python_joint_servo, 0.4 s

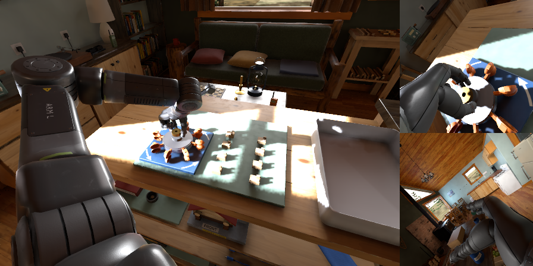R joints 30 132 23 130 -118 77 -21, 362 -353 601, 100 3 -9, 5 -97 23, 96, tips 15 -12 123, 21 106 124, 4 106 125, -13 107 122, -28 104 102. L joints -24 103 14 111 63 -90 121, 364 542 89, 1 0 -100, 2 -100 1, 36, tips 15 -21 124, 23 -73 125, 6 -73 126, -10 -40 66, -22 -39 60. Torso joints 273. Base. Head 49 38. Camera 74 66 533, 49 59 -64, 75 -66 -4
right.servo_j([0.520, 2.311, 0.410, 2.267, -2.057, 1.347, -0.362])
right.gripper.move(0.096)
right.move_thumb(0.015, -0.012, 0.123)
right.move_index(0.021, 0.106, 0.124)
right.move_middle(0.004, 0.106, 0.125)
right.move_ring(-0.013, 0.107, 0.122)
right.move_little(-0.028, 0.104, 0.102)
left.servo_j([-0.425, 1.796, 0.245, 1.940, 1.101, -1.579, 2.112])
left.gripper.move(0.036)
left.move_thumb(0.015, -0.021, 0.124)
left.move_index(0.023, -0.073, 0.125)
left.move_middle(0.006, -0.073, 0.126)
left.move_ring(-0.010, -0.040, 0.066)
left.move_little(-0.022, -0.039, 0.060)
torso.move(0.273)
base.move(0.000, 0.000, 0.000)
head.move(0.849, 0.657)

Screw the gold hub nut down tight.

left.servo_j([-0.349, 1.739, 0.216, 1.969, 1.069, -1.633, 2.084])
left.gripper.move(0.043)
left.move_thumb(0.015, -0.017, 0.124)
left.move_index(0.023, -0.076, 0.125)
left.move_middle(0.006, -0.076, 0.126)
head.move(0.847, 0.657)
